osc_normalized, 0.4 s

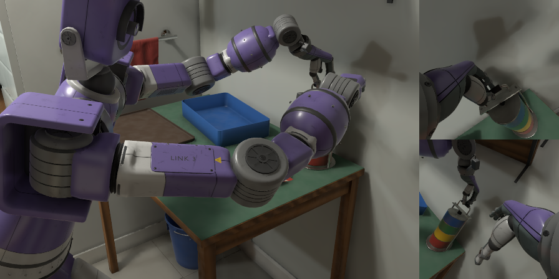R 671 197 1066, 30 49 -82, 43 70 57, 96, tips 15 -12 123, 21 106 124, 4 106 125, -13 107 122. L 680 430 1048, 14 5 -99, -90 -42 -15, 8, tips 16 -37 123, 25 -60 125, 6 -59 124, -10 -43 56. Base. Camera 275 -794 1461, 4 90 -43, 100 -6 -2

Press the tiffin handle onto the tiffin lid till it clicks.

[0.000, 0.000, 0.000, 0.000, 0.000, 0.000, -1.00, 0.000, 0.000, 0.000, 0.000, 0.000, 0.000, 0.000, 0.000, 0.000, 0.000, 0.000, 0.000, -0.005, 0.001, 0.072, 0.000, 0.000, 0.000, 1.00, 0.000, 0.000, 0.000, 0.000, 0.000, 0.000, 0.000, 0.000, 0.000, 0.000, 0.000, 0.000, 0.000, 0.000, 0.000]
